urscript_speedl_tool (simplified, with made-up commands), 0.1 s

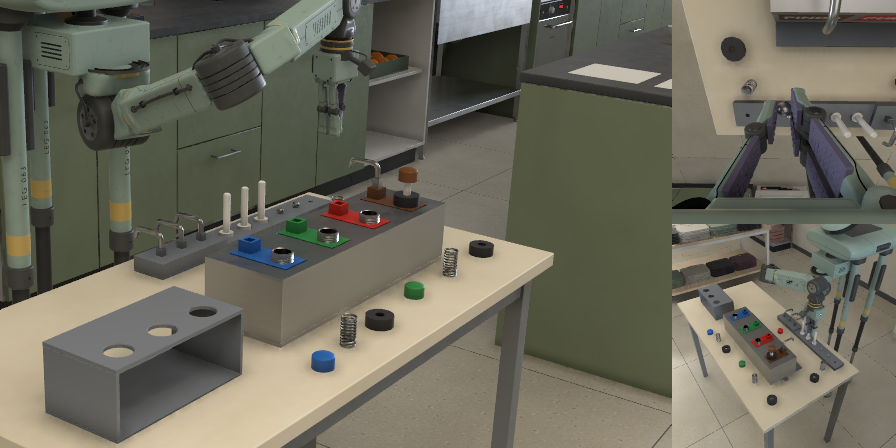R 20 528 2151, 0 100 0, -56 1 -83, 14. Base. Camera 753, 2 32 95, 100 -5 0

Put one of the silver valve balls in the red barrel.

speedl(in_tool([0.170, 0.151, -0.022, 0.00, 0.00, 0.00]), a=5)
rq_move(235)
set_base([0.000, 0.000, 0.00])
